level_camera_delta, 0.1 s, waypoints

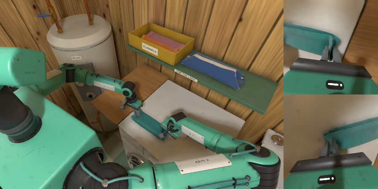R 117 881 459, -19 97 16, -73 -25 63, 13. L -55 881 610, 20 97 -17, -73 26 63, 15. Base. Camera 899, -2 75 66, 100 3 0

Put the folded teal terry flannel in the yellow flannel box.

R499502501500501499495 L501502499500500500495 B500500500
